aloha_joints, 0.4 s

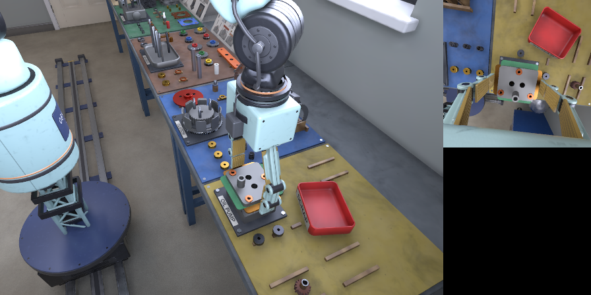R joints 48 44 98 0 38 -49, 569 -597 83, 0 0 -100, 1 -100 0, 127. Torso joints 152. Camera 344 -944 584, 29 66 -69, 92 -40 0
[0.836, 0.760, 1.719, -0.002, 0.666, -0.849, 0.72, 0.152]

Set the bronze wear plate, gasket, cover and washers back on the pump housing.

[0.836, 0.768, 1.722, -0.002, 0.654, -0.849, 0.67, 0.152]
